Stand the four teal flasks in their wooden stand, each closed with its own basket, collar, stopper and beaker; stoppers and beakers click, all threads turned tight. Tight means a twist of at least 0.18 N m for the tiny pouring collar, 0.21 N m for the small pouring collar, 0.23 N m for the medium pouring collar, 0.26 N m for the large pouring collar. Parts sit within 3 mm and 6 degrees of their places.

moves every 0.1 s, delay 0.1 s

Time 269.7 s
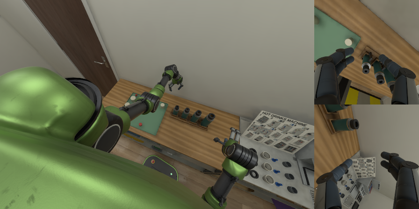C558 R607660294551550570513415551068t500457646i512542647m488542647e544657198 L543691408496600500599504510057t500537645i512463646m488463646e488632327 E531558

R490519543466470476500 L511516440499502507500i500499500
R489520546462466478500 L512520437499502507500t500504501
R489521547461463481500 L511522441499502507500
R489521546461461485500 L509522452499502506500
R489521546462459488500 L506522465499501505500
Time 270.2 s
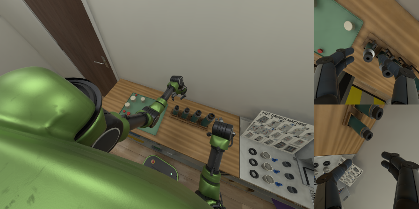C558 R603669313538571560457456579069t500456646i512542647m488542647e553658221 L548699383486599500599514507058t500538646i512463646m488463646e487643310 E531558

R490520545463457493500 L503519480
R491520544463456497500 L501515491
R491520543465454500500 L500510497
R491521544467452503500
R490523544472450506500 L499501499
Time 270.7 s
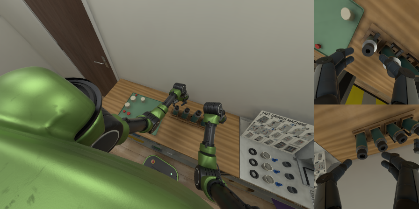C558 R599678331516593533414496552069t500456646i512542647m488542647e558653241 L549706376483598499598517506059t500538646i512462646m488463646e487645307 E531558

R490524545477448509500
R491526544482448512500
R492527542486450514500
R493526534490457514500
R495524525494466513500
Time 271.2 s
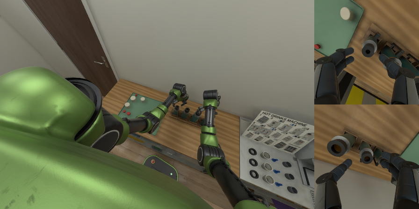C558 R594690351487599496405487472069t500456646i512542647m488542647e565640266 L549707376483599499598517506059t500538646i512462646m488463646e487645307 E531558

R496519514497479509500
R498515505500490505500
R499509500501497502500
R499505498
hold
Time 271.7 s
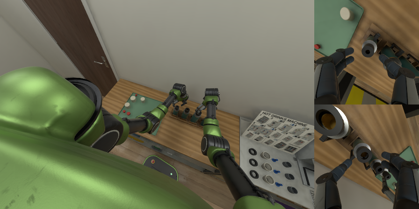C558 R593698356480597487416476451069t500456646i512542647m488542647e567636271 L549707376483599499598517506059t500538646i512462646m488463646e487645307 E531558

L500500499
hold
R500500499
hold
hold
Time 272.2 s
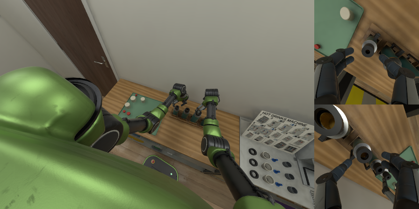C558 R593698356479597487416476451069t500456646i512542647m488542647e567636271 L549707376483599499598517506059t500538646i512462646m488463646e487645307 E531558

hold
hold
hold
R500499498
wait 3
R500501499t500504500i500496500m500496500 L499501499t500496500i500504500m500504500
R501504499t500512500i500488500m500488500 L499504499t500488500i500512500m500512500
R501510499 L499510499t500488500
R500516499t500512500i500488500m500488500 L499515499t500488500i500512500m500512500
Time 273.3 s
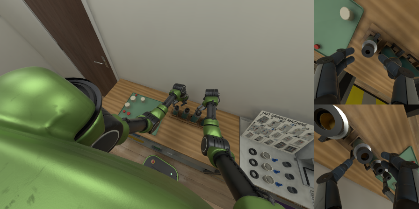C558 R593699356479597488416476451062t500460646i512539647m488539647e567636271 L549708376483599499598517506052t500535646i512466646m488466646e487645307 E531558

R500519499t500503499i500498499m500498499 L499518499t500494500i500505500m500505500
R500519499t500510498i500492499m500492499 L500518499t500495500i500505500m500504500
R500515499t500502500i500499500m500499500 L500515499t500499499i500500501m500499500
R499511499t500510498i500492499m500492499 L500511498t500494498i500504499m500504499
Rt500505499i500494499m500493499 Lt500492498i500505499m500506499
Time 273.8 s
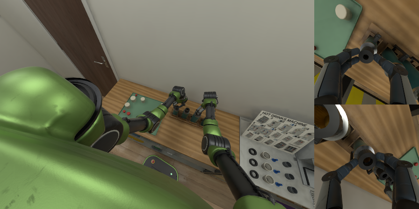C558 R594706357479597487417476451039t500473645i512529646m488530646e568635272 L549715376483598499598517506030t500523646i512476647m488476646e488644308 E531558

Rt500507498i500492498m500491498 L500503499t500492498i500506498
Rm500490498 Lt500492498i500506498m500507498
R500503498500501500500t500507498i500491498m500489498 L499502499500501500500i500507498m500508498
R500504498500509500500t500508498 L499502499500509500500t500491497i500508498m500509498
R500504497500521500500t500509498i500490498m500488498 L499502498500521501500t500490497
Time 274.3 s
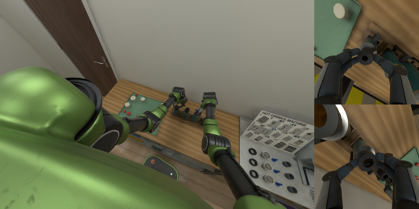C558 R594707357479597488415476453038t500474644i512528646m488530646e568634273 L549716376483599500598517504027t500521645i512477646m488477646e488644309 E531558

R500504496500540500500 L498503498500539501500
R500505495499555500500t500511497i500489498m500487497 L498503497499554501500t500489496i500510497m500510497
R500505496499565500500 L498503497499564500500
R499504496499568500500t500512497i500488498m500485497 L498503497499568500500t500488496i500511497m500512497
R499504496499569500500t500513497i500487497 L497502498499569500500
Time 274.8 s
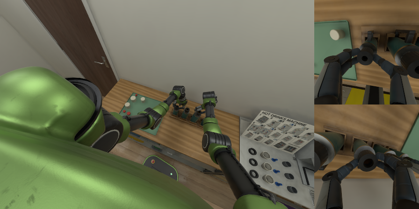C558 R594708357476597507406475525037t500475644i512528646m488530646e569632276 L549716376487598512574518435026t500521644i512477646m488477646e491640314 E531558

R498504495499569500500 L497502498499569500500t500486495i500512496m500513496
R498504496499570500500t500514496i500485497m500483496 L497502498499569501500
R498505496499570500500 L497503499499569501500t500485495i500513496m500514496
R498505497499570501500t500516495i500484496m500482495 L497502499499569501500
R498505497499569501500 L497502500499568501500t500483494i500515496m500516495
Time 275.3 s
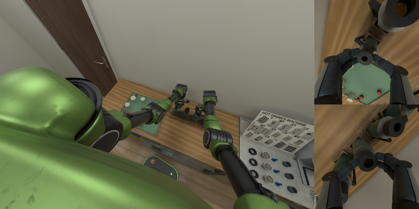C558 R594708357494597524474475593037t500475644i512528646m488529646e570629279 L548716376504598518482518403026t500520644i512478646m488477646e497634319 E531558

R497504498499569501500t500517495i500483496m500480495 L497502500500568501500
R497505498499569501500 L498502501500569501500
R498505499500570501500 L498502500500569501500
R499505499500570501500 L499502501500569501500
R499505500500570501500 L499502501501569501500
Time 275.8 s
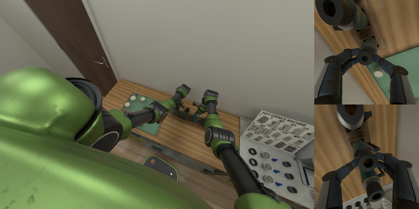C558 R593708357516597519560475576037t500475644i512528646m488529646e571628279 L548717376517598507412518456026t500520644i512478646m488477646e500633318 E531558

R500505500500569501500 L500502501501569501500
R500505500501569500500 L500503501501569501500
R501505500501569500500 L501502501501568501500t500482494i500516495m500517495
R501505500501570500500 L501502500501568500500
R502505500501568500500 L501502500501567500500
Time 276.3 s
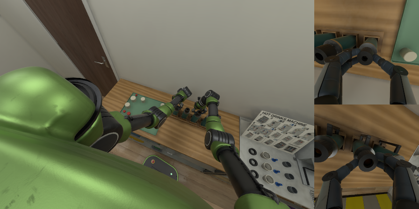C558 R593708357525597497596475488037t500475644i512527646m488529646e572630277 L548717377515598490417518552025t500520644i512478646m488478646e498638312 E531558

R501505499501560500500 L501503500501560500500
R501504499501548500500 L501503500501548500500
R501504498501531500500 L501502499501530500500
R501504497500515500500 L500502499501515500500
hold
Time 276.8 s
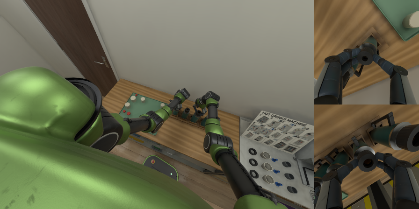C558 R593708358516597482563476426036t500474644i512527646m488529646e571633273 L548717377505598483473517595025t500520644i512478646m488478646e493643308 E531558

hold
hold
R500504497500499500500t500513497i500488497m500485497 L500502498500499500500t500487496i500512497m500513496
R500503496500497500500t500504499i500496499m500495499 L499501497500497500500t500495499i500504499m500504499
R500503496500492500500t500499500i500501500m500501500 L499501497500492500500t500501500i500499500m500499500
R500503496499485500500t500498500i500502500m500502500 L499501498499484500500t500502500i500498500m500498500
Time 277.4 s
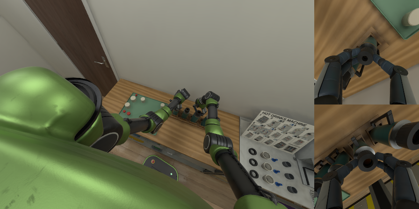C558 R593708357516597482563476426038t500473644i512527646m488529646e570634273 L548717377505599484473517595027t500521645i512478646m488477646e492643307 E531558

R500503495499467500500t500497500i500503500m500504500 L499501497499467500500t500503500i500497500m500497500
R499501495500449500500i500503500 L498501497500449500500t500503500i500497500m500497500
R499498496500436500500t500498500m500502500 L498499497500437500500i500497500
R498498496500431500500 L498498497500432501500i500498500m500499500
R498498496500430500500 L498498497500431501500i500499500
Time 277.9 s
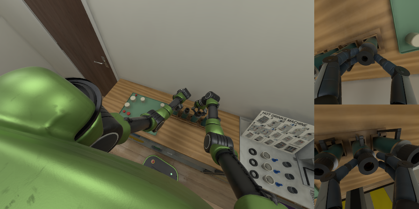C558 R593709356523597492592475468045t500470644i512531646m488533646e570633273 L548717376513598488429518568034t500525645i512474646m488474646e494641308 E531558

R498499496500431501500t500499500i500501500 L498498497500431501500
R500499496500431501500 L499499498500432501500
R501499497499431500500 L499499497500432500500
R501499497499431500500 L500499498500431500500
R501499497499431500500 L499499497499431500500t500501500
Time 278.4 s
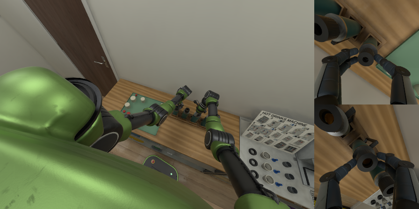C558 R593709355518597517573475563046t500469644i512532646m488533646e571630276 L548717375517598505405518474035t500526645i512473646m488473646e499635315 E531558

R501498497500431500500 L500498498499431500500
R501499497500430500500 L500499498499432500500
R501499498500430499500 L501498498500431500500t500501500
R502499499500430499500t500499501i500501500 L501499498500431500500t500501500m500499500
R502499500499431499500t500498501 L501499498500431500500t500502500
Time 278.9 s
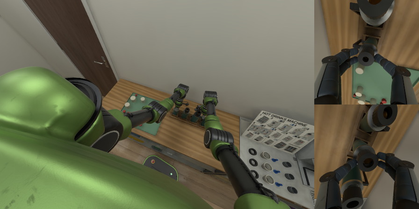C558 R593709355495597525481475595046t500469644i512532646m488533646e570629277 L548717375504598517475518405036t500527645i512473646m488473646e497634318 E531558

R501499500499431499500 L500499499500432499500
R500499500500431499500 L500499500500432499500i500499500
R500499500500431500500 L500499500500431499500
R500499500500431500500 L501499500500431499500
R500498501501432499500t500499500 L501499499500433499500
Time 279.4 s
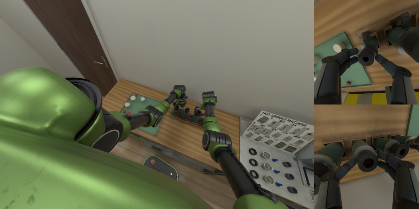C558 R593709356476597505406475522048t500467645i512532646m488533646e568632274 L548717376486598511576518438039t500528645i512473646m488473646e490641312 E531558

R500499500501440499500 L500499499500441499500
R500499500501452499500 L500499499500453499500
R500499500501470500500 L500499500501471500500
L500500499501486500500
hold
